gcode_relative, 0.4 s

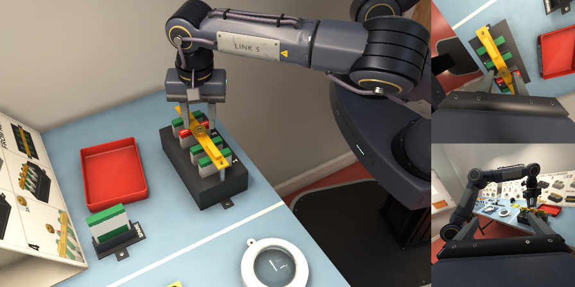R 222 -141 1185, 55 82 -15, 81 -57 -13, 110. L 567 42 1000, 0 0 -100, 96 -29 0, 40. Camera 653 658 1603, -13 -67 -73, -97 22 -3

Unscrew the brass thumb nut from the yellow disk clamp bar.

T2 G91 G1 X-0.5 Y0.2 Z-18.2
